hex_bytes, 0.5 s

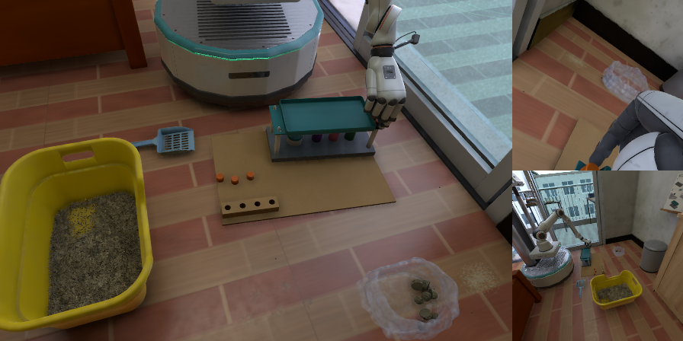R 414 737 803, 0 100 -4, 13 -4 -99, 8, tips 20 45 176, 23 86 178, 9 62 96, -14 58 85, -30 57 77. Base. Camera 895, 3 78 62, 100 -4 0

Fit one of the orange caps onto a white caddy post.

804810773800800800E2B8017A37FF8008537FF7F48017F7800800800800800800800800800
